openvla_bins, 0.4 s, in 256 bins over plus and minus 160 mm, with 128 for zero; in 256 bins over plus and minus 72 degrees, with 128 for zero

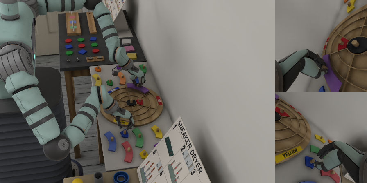R -57 151 1448, -2 79 61, 100 6 -4, 18, tips 13 24 104, 20 55 105, 5 55 105. L 2 -36 1695, 2 68 73, -99 -11 13, 5, tips 13 -29 104, 20 -48 105, 6 -46 106. Base. Camera 1051, 3 -79 -61

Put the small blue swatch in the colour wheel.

128 129 128 128 128 128 55 128 128 128 128 128 128 128 128 128 128 128 129 128 128 128 0 128 128 128 128 128 128 128 128 128 128 128 128
